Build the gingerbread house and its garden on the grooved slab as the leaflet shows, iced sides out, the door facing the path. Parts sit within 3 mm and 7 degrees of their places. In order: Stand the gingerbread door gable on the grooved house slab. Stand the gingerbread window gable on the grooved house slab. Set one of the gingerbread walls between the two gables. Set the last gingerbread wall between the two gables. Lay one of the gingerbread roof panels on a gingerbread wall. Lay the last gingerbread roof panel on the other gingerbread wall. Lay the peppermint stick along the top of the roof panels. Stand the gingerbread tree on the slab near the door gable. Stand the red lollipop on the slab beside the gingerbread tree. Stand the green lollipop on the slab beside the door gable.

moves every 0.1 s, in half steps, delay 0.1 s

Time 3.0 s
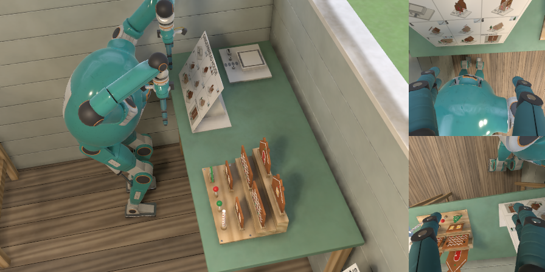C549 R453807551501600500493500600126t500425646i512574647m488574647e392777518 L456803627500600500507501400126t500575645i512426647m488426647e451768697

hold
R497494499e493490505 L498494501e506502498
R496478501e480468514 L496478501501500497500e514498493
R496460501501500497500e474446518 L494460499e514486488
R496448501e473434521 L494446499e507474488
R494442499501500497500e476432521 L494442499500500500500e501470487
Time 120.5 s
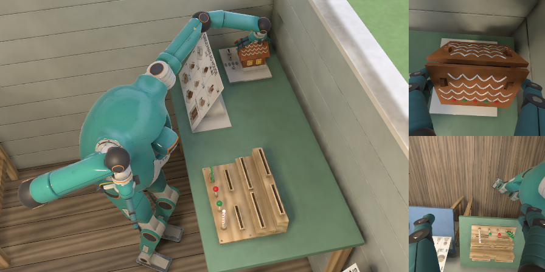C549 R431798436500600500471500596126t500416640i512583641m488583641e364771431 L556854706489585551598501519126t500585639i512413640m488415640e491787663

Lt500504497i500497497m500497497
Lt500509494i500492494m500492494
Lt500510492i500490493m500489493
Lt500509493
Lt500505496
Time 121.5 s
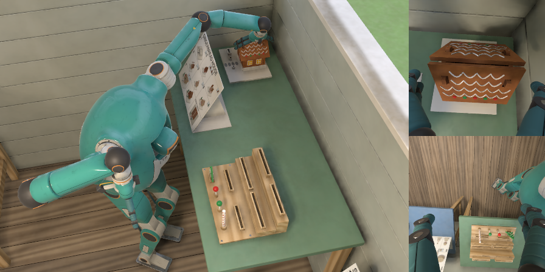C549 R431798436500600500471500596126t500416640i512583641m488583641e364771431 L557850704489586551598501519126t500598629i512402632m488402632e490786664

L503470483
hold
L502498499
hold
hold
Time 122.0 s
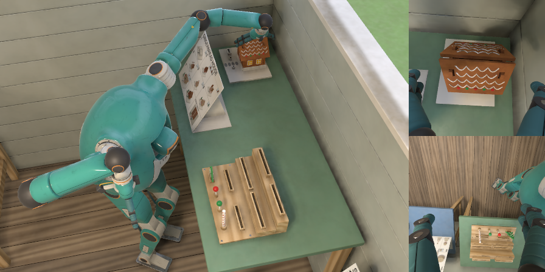C549 R431798436500600500471500596126t500416640i512583641m488583641e364771431 L557845701489585551598501519126t500598629i512402632m488402632e490785663

L511500480503504501500t500491507i500509505m500508504
L524500457507510500500t500488510i500513508m500511507
L534500433511516502500t500488509i500512508m500511507
L541500414514518503500t500488508i500512508m500510507
L543500403517520500500t500487507i500511507m500513508
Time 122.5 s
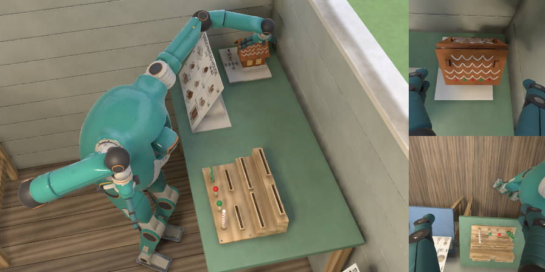C549 R431798436500600500471500596126t500416640i512583641m488583641e364771431 L563845690493582557599501510126t500587638i512414639m488413638e494784660

L539500401517520500500t500489506i500512506m500513507
L535500399517520500500t500491504i500511504m500513505
L531500396517520500500t500494502i500510503m500512503
L527500394516522499500t500495501i500512501m500511501
L524500394517522496500t500496500i500513500m500513500
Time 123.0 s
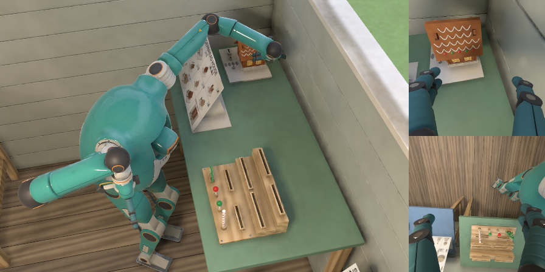C549 R431798436500600500471500596126t500416640i512583641m488583641e364771431 L573845662506571570600501491125t500572646i512430646m488431647e504782650

L521502393517520496500t500495500i500512500m500512500
L516502392517520496500t500490500i500512500m500511500
L513502392517522496500t500490500i500512500m500512500
L511502393515522494500t500491500i500512500m500512500
L507502393514522493500t500492500i500512500m500512500
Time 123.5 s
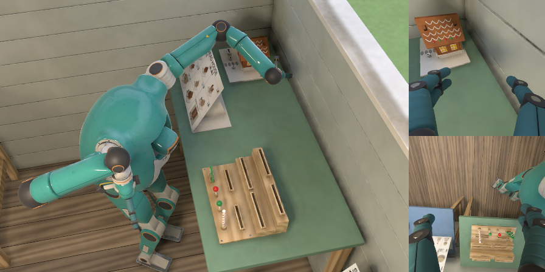C549 R431798436500600500471500596126t500416640i512583641m488583641e364771431 L578845633524559577595499470094t500560646i512449647m488449647e515782634

L504502393514522493500t500492500i500512500m500512500e532498430
L500504391513522494500t500491500i500512500m500512500e530500426
L499504392513522494500t500490500i500512500m500512500e526502424
L494504392513522491500t500490500i500512500m500512500e522504422
L490504393513522491500t500490500i500511500m500511500e519508422
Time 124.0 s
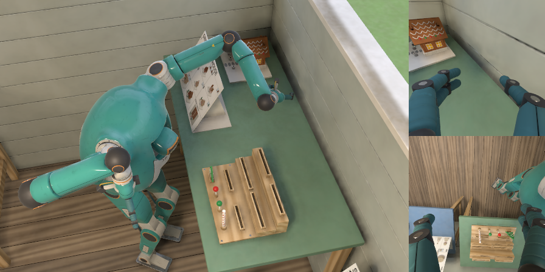C549 R431798436500600499471501596126t500416640i512583641m488583641e364771431 L579846603545546577587498451064t500548646i512466647m488466647e522782614

L485506394512524492500t500490500i500505500m500505500e513506421
L484506395510524490500t500489500i500505500m500505500e504490410
L481504394511524488500t500488500e499492406
L477506395510524490500t500488499i500502500
L473506397509524492500t500497499i500504499m500504499e492502414
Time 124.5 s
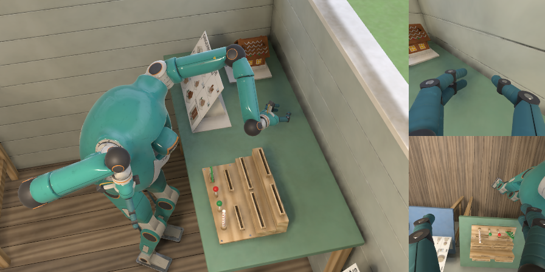C549 R431798436500600499471500596126t500416640i512583641m488583641e364771431 L574847573565533568573497432039t500532646i512476647m488475647e523783590

L470506399509526489500t500497500i500501500m500501500e482496406
L465506400509526489500t500497499i500502499m500502499e479502413
L461504401508526490500t500492498i500504499m500504499e477508421
L458510403508528490500t500499500i500499500m500499500e468504415
L456508404505528489500t500500501e461502415
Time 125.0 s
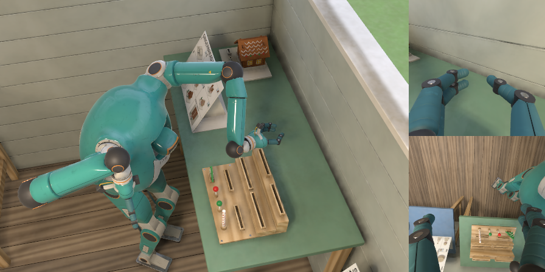C549 R431798436500600500471500596126t500416640i512583641m488583641e364772431 L565849545583521552554497416028t500524644i512479646m488479646e517783566

L450508406505528489500i500497501
L445508409506530491500
L442510411506532491500e449500429
L438508414503532491500e443500427
L434508417503532491500e449508440
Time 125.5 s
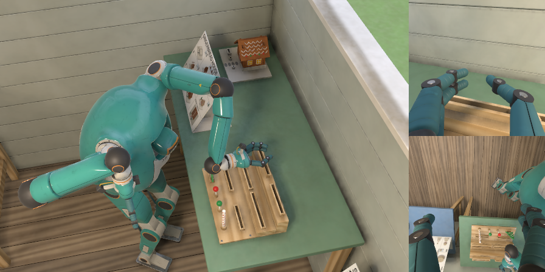C549 R431798436500600499471501596126t500416640i512583641m488583641e364771431 L550851519596510527527497404032t500525646i512476647m488477646e504785546

L430512422504532492500e452512448
L426512427503534493500e437502444
L422516432503534493500e434504446
L419518434503534493500
L417520438501536494500
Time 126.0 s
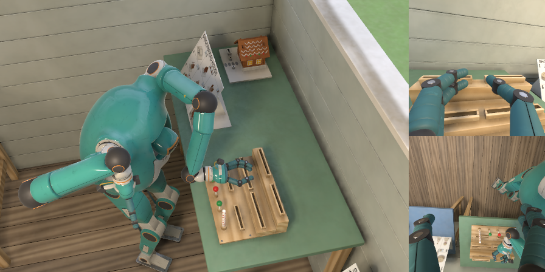C549 R431798436500600500471500596126t500416640i512583641m488583641e364771431 L530854498600502496496499400032t500525646i512476647m488477646e488788532

L416518444501538497500
L415516447501538497500
L419516449501538497500
L428516448502536499500
L444512439501528502500
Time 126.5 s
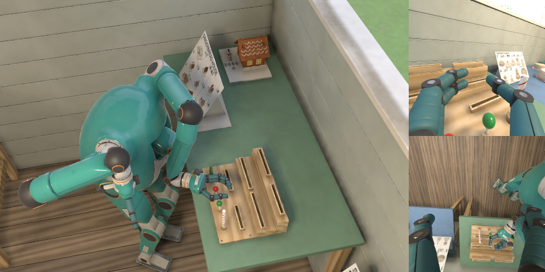C549 R431798436500600500471500596126t500416640i512583641m488583641e364771431 L507859483592500462462500408032t500525646i512476647m488477646e476791525

L461510432501520502500
L479508437e487520492
L494506448500504500500
L501504470
hold
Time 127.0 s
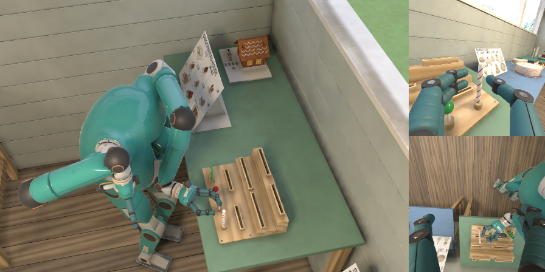C549 R431798436500600500471500596126t500416640i512583641m488583641e364771431 L499861467587500451451500413032t500525646i512476647m488477646e472795523

hold
hold
L514500493
L526500485500498500500
L532500483
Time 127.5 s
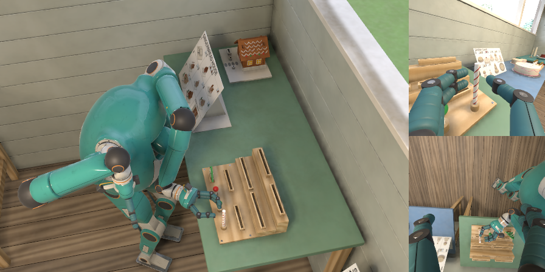C549 R431798436500600500471500596126t500416640i512583641m488583641e364771431 L501861465587500451451500413032t500525646i512476647m488477646e473796523

L530500484
L518500490
hold
L500500500
hold
Lt500495500i500504500m500503500
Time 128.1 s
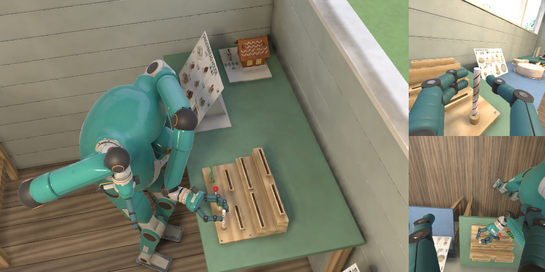C549 R431798436500600500471500596126t500416640i512583641m488583641e364771431 L506861462587501451451500413032t500525646i512476647m488477646e474796523

Li500505500m500504500
Lt500494500i500505500m500504500
Lt500495500i500505500m500504500
Lt500495500i500505500m500504500
Lt500495500i500505500m500504500
Lt500495500i500505500m500504500
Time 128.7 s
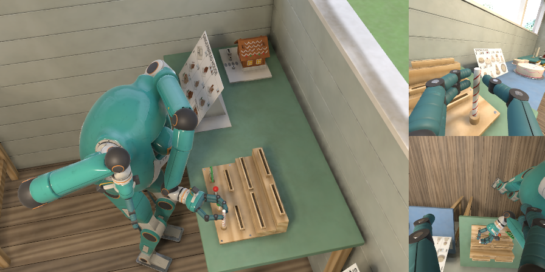C549 R431798436500600500471500596126t500416640i512583641m488583641e364771431 L506861462587501451451500413017t500517646i512484647m488482646e475796523

Lt500495500i500505500m500504500
Lt500495500i500505500m500504500
Lt500499500i500501500m500504501
Lt500500499i500500499m500504500
Lt500496498i500504498m500501499
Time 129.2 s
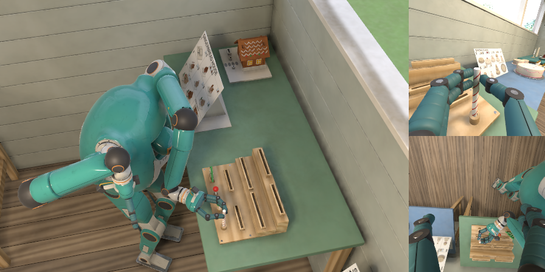C549 R431798436500600500471500596126t500416640i512583641m488583641e364771431 L506861462587501451451500413010t500513646i512487647m488487647e475796523

Lt500492497i500506498m500503498
Lt500488496i500508498m500505498
L500498500m500506498
L500486500i500509497
L500472500t500491496m500507497
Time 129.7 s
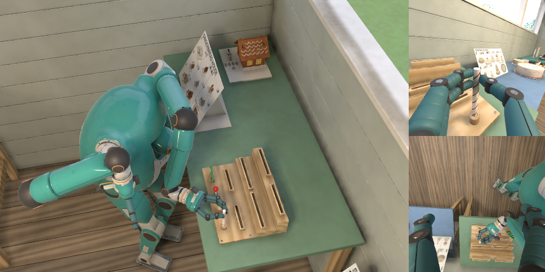C549 R431798436500600500471500596126t500416640i512583641m488583641e364771431 L506861462587501451451500413007t500511646i512487647m488487647e475795523

L500464500
L501462502
L505456504
L511452505498500501500
L524446510495494503500
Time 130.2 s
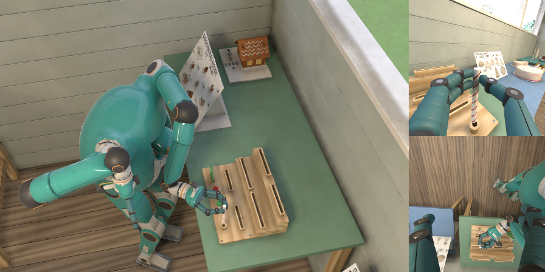C549 R431798436500600500471500596126t500416640i512583641m488583641e364771431 L507850463587501451451500413007t500511646i512487647m488487646e476785526

L535446515490486507500
L544454518485478510500
L550464524482472512500
L558470531482470512500
L561472536483470514500
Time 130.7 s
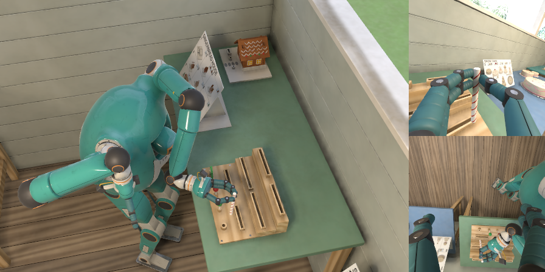C549 R431798436500600500471500596126t500416640i512583641m488583641e364771431 L518838468595504468469485406007t500511646i512487647m488487646e484778532

L563476542483470514500
L562476545482470512500
L563480549482470512500
L565484552483470514500
L563486556483470514500
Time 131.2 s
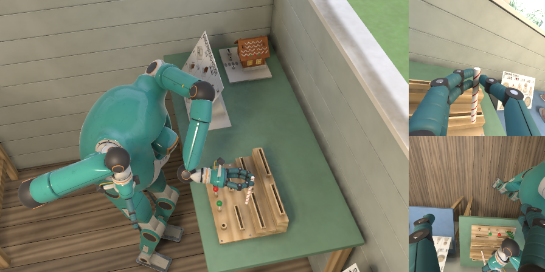C549 R431798436500600500471500596126t500416640i512583641m488583641e364771431 L536832481599513494499468405007t500511646i512487647m488487646e495776541

L561486560482470512500e533488538
L558488564482470512500e531484542
L556486568482470512500
L554488572483470514500
L554490575483470514500
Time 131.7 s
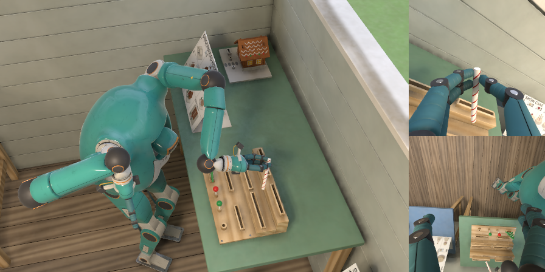C549 R431798436500600500471500596126t500416640i512583641m488583641e364772431 L552829499594527519530454416007t500511646i512487647m488487646e504773553

L551492579482468512500
L548492581482468512500t500492497
L545492583483470511500
L543494587483470511500
L539496589482468512500
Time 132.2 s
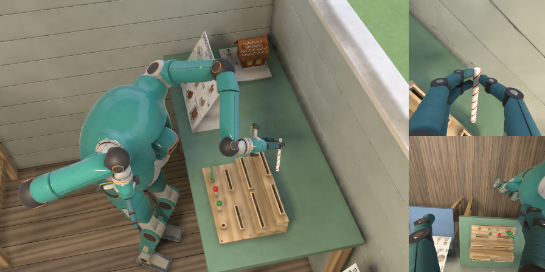C549 R431798436500600500471500596126t500416640i512583641m488583641e364772431 L566827522582542539557447437007t500512646i512488647m488487646e513771569

L538494591482468512500
L534496593483470511500
L531498595482470510500
L529498596482468510500
L526498598482468510500e508498565
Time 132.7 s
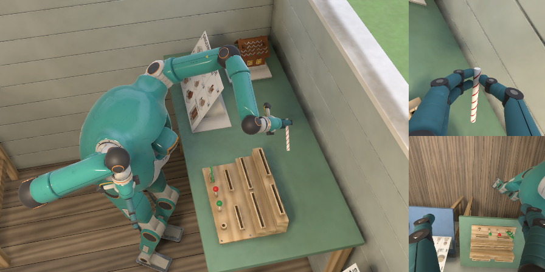C549 R431798436500600500471500596126t500416640i512583641m488583641e364772431 L575826548562558552578446467007t500512646i512488647m488487646e518771588

L522500599482468510500e503496568
L517500600484468509500
L516504601484468509500
L514500602483468507500
L511502604483468507500
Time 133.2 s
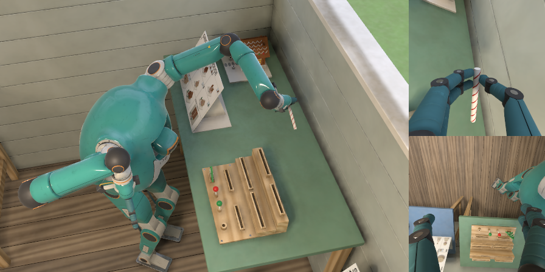C549 R431798436500600500471500596126t500416640i512583641m488583641e364772431 L580827575540572557587451501007t500512646i512488647m488487646e519771607

L506504605482468505500
L502506605482468505500
L499506605482468505500
L497506606483468504500e481506561
L495506605483468504500e477506559
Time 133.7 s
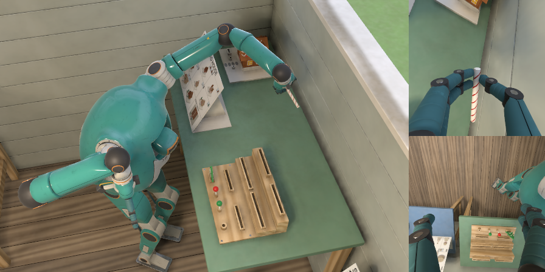C549 R431798436500600500471500596126t500416640i512583641m488583641e364772431 L581828604518583553584459536007t500512646i512488647m488487646e515774626

L492504605483468504500e478510556
L487506606482468502500e475512559
L483508606484466501500e472510555
L480508606484466501500
L479506604483466500500i500510496
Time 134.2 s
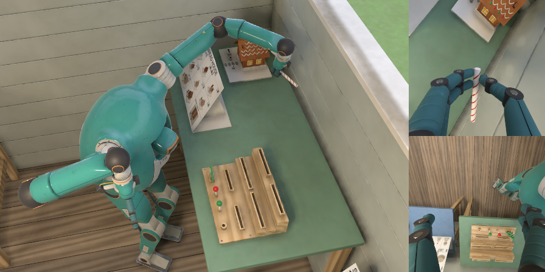C549 R431798436500600500471500596126t500416640i512583641m488583641e364772431 L577830633501591542569469566007t500512646i512488647m488487646e508777642

L476508603484466499500
L472506604486468497500
L468504602486468497500
L465504601486466497500
L464504600485466496500
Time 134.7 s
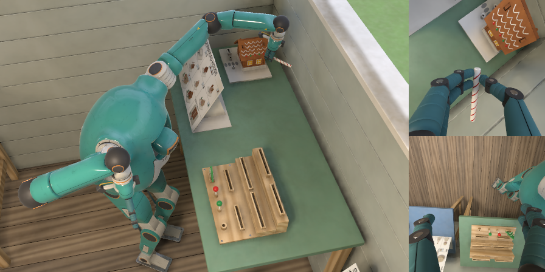C549 R431798436500600500471500596126t500416640i512583641m488583641e364772431 L569832662491596526543480588007t500512646i512488647m488487646e499781654

L460504598487466495500
L459502596488466493500
L453498595488466493500
L451496594490468492500
L448498594490468490500
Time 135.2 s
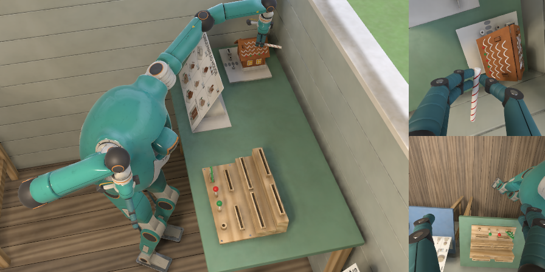C549 R431798436500600500471500596126t500416640i512583641m488583641e364772431 L558832688490599511511490599007t500512646i512488647m488487646e491784662

L447502592490468490500
L449516581490468490500
L458530565493472490500
L474542540497482495500
L489544515499494498500
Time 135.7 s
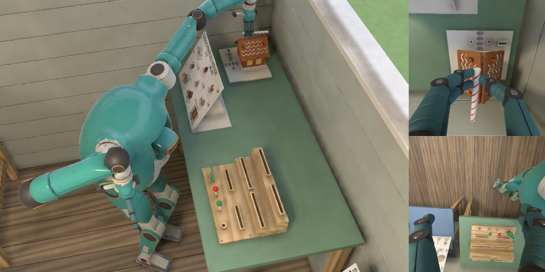C549 R431798436500600500471500596126t500416640i512583641m488583641e364772431 L545837709498600501483499598007t500512646i512488647m488487646e485787667

L498530504
hold
hold
hold
L501508497500498500500
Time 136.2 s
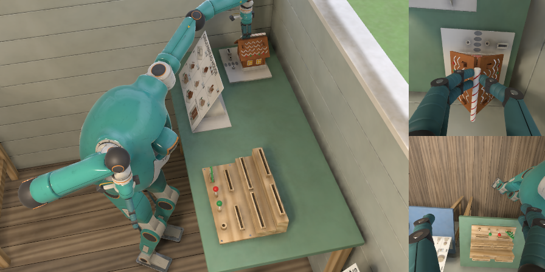C549 R431798436500600500471500596126t500416640i512583641m488583641e364772431 L544842710499600500482499598007t500512646i512488647m488487646e484788668

L498518497499496498500
L497520499499496498500
L498516501
L500508500
hold
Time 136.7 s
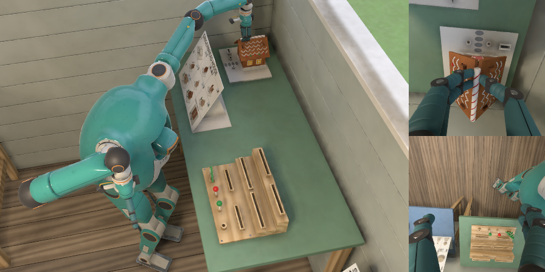C549 R431798436500600500471500596126t500416640i512583641m488583641e364772431 L544846710499600500480500598007t500512646i512488647m488487646e482788669

hold
L500502500t500494497i500507497m500505498
Lt500498499i500502499m500502499
Lt500501500i500499500m500499500
Lt500502500i500497500m500497500
Lt500503500i500496500m500496500
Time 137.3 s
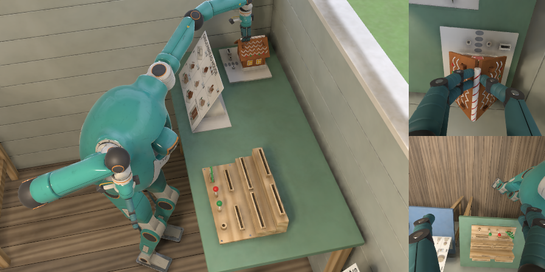C549 R431798436500600500471500596126t500416640i512583641m488583641e364772431 L544846710499600500480500598010t500514646i512487647m488486646e482788669

L500498500t500504500i500495500m500495500
L500482500t500513499i500489500m500488500
L502464499t500513499i500489500m500490500
L503450493t500509499i500492500m500493500
L506446481500504500500t500503500
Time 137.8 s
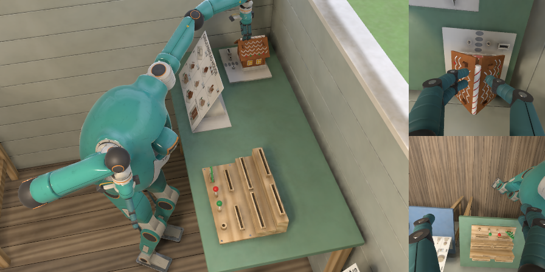C549 R431798436500600500471500596126t500416640i512583641m488583641e364772431 L544839709499600500480500598035t500527645i512475647m488475646e483787668

L514460447500514500500
L522478412499524498500
L524488397499528498500
L524490394497528499500
L523492392497528499500
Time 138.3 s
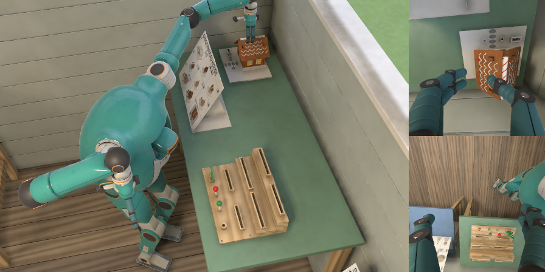C549 R431798436500600500471500596126t500416640i512583641m488583641e364772431 L550832687500600500500500600036t500527645i512474647m488474646e478786670

L520494392496530498500
L516494392496530498500
L510496391496528498500
L508498391498528497500
L503498391499528498500
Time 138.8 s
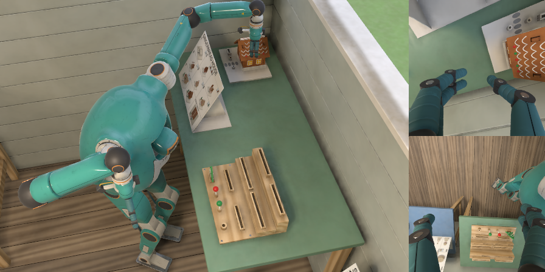C549 R431798436500600500471500596126t500416640i512583641m488583641e364772431 L553831657502600498528502596036t500527645i512474647m488474646e479785669

L498500390497528499500
L493502391496528498500
L487504393496526498500
L483506393497526499500e518488483
L478508394497526499500e522484483
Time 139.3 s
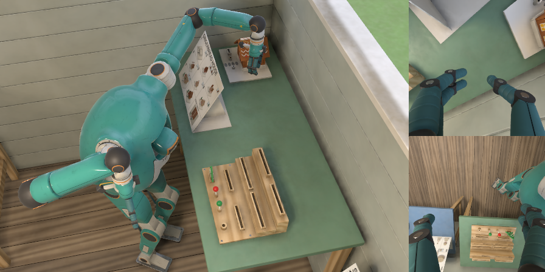C549 R431798436500600500471500596126t500416640i512583641m488583641e364772431 L551832627503600495551503586036t500527645i512474647m488474646e484783666

L473508390498526497500e524486481
L467512394499526498500e524484479
L464512398497526499500e527486476
L463512399497524499500
L458514400497522499500
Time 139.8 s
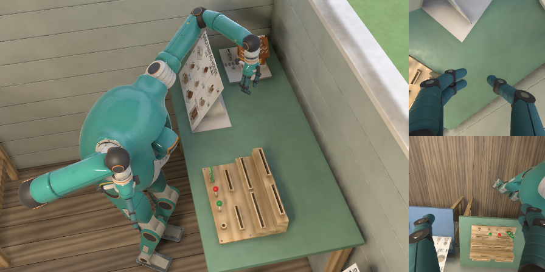C549 R431798436500600500471500596126t500416640i512583641m488583641e364772431 L542835598503600494570502571036t500527645i512474647m488474646e492779660

L455514402496522498500
L453516403497522499500
L452516405499522498500
L449518404499522498500e540478446
L446518406497522499500e539476440
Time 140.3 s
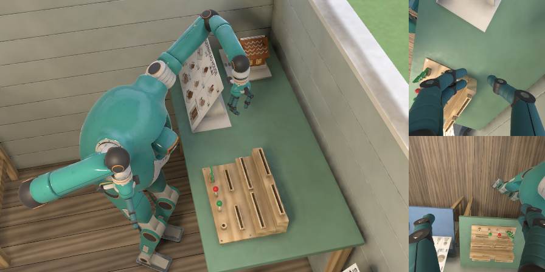C549 R431798436500600499471500596126t500416640i512583641m488583641e364772431 L528839572503600492584502555036t500527645i512474647m488474646e503775647

L444518407497522499500
L444518407497522499500
L445520409497520499500
L443520410499520498500
L442520411499520498500e531486404
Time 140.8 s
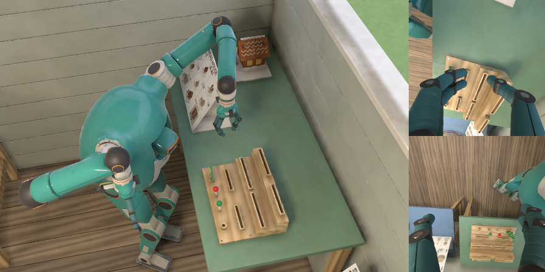C549 R431798436500600499471501596126t500416640i512583641m488583641e364772431 L512845547502599490593501537036t500527645i512474647m488474646e514771625

L441520410497520499500e524488401
L442522411497520499500e519494397
L447532420496518498500
L455548434499516498500
L473552460
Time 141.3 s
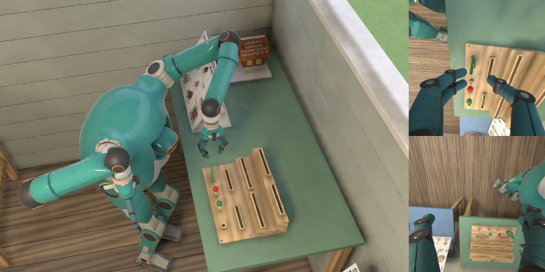C549 R431798436500600500471500596126t500416640i512583641m488583641e364772431 L497853524502599489598500520036t500527645i512474647m488474646e519770598

L491550487
L500530500
hold
hold
hold
L503514501498502501500t500495500i500505500m500504500
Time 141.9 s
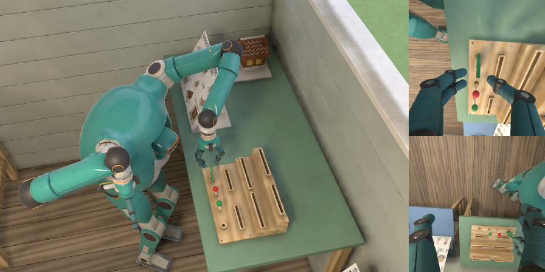C549 R431798436500600500471500596126t500416640i512583641m488583641e364772431 L496860522502599488598500519036t500527645i512474647m488474646e520774594

L506526501
L504532499t500495500i500505500m500504500
L502534496t500495500i500505500m500504500
L502536496t500495500i500505500m500504500
L502534496t500495500i500505500m500504500
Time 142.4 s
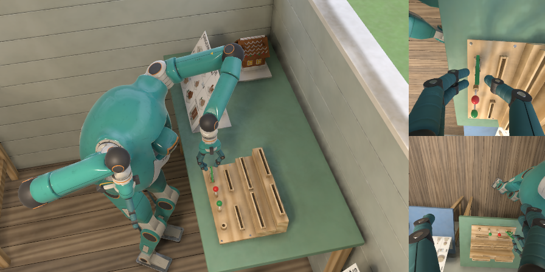C549 R431798436500600500471500596126t500416640i512583641m488583641e364772431 L497867522501599488598501518024t500521645i512480647m488479646e522779592

L499534496t500495500i500505500m500504500e503512483
L499530496t500495500i500505500m500504500e501510484
L501518497t500495500i500505500m500504500
Lt500495500i500505500m500504500
Lt500495500i500506500m500504500
